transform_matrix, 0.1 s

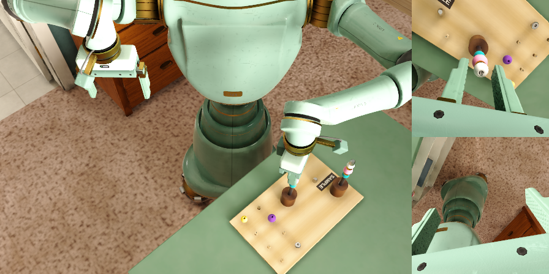R 407 -245 350, 0 0 -100, 0 -100 0, 110. L 497 157 160, 7 7 -100, 92 -39 4, 31. Camera 945 10 1020, -53 -7 -84, -6 100 -5
right matrix: 1.000 0.000 -0.001 0.407 0.000 -1.000 0.000 -0.245 -0.001 0.000 -1.000 0.350; gripper: 0.110
left matrix: 0.388 0.919 0.069 0.497 0.917 -0.393 0.071 0.157 0.092 0.036 -0.995 0.160; gripper: 0.031

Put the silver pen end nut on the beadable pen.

left matrix: 0.377 0.924 0.062 0.497 0.922 -0.380 0.073 0.157 0.091 0.029 -0.995 0.168
